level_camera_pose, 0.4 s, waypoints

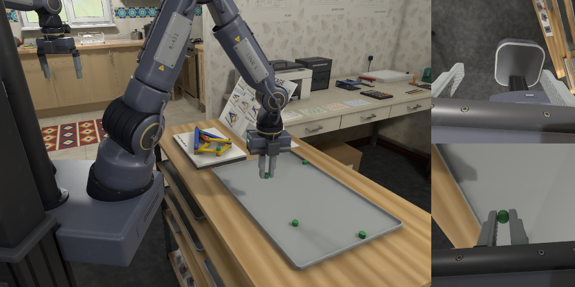R 136 435 723, 0 100 0, 99 0 15, 16. L -534 209 1032, 0 100 0, 99 0 -14, 110. Base. Camera 536, -1 42 91, 100 2 0
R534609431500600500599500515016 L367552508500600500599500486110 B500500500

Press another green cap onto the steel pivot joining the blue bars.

R524609453499600500599501515000
